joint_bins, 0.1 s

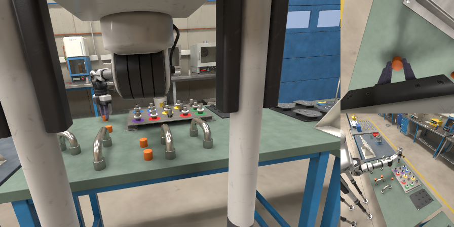R joints 5 88 -94 47 -89 86 -89, 890 219 27, 0 0 -100, -75 -66 0, 28. Torso joints 670. Base. Camera -145 8 313, 95 -14 -29, -17 -98 -6

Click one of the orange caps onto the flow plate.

130 129 128 130 128 128 129 41 128 128 128 128
